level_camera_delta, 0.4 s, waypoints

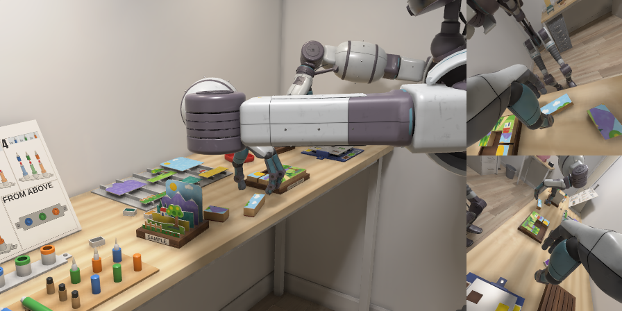R 227 435 1769, -1 100 0, -58 -1 -81, 59, tips 21 18 154, 30 97 155, 5 97 155. L 61 504 1338, 0 100 0, -94 0 33, 58, tips 21 -19 153, 30 -97 154, 5 -97 155. Base. Camera 571, 0 30 95, 100 0 0

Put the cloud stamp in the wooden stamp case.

R500500500500500500501t500500500i500499500m500499500 L500511500500500500491t500495500i500505500m500506500 B500500500
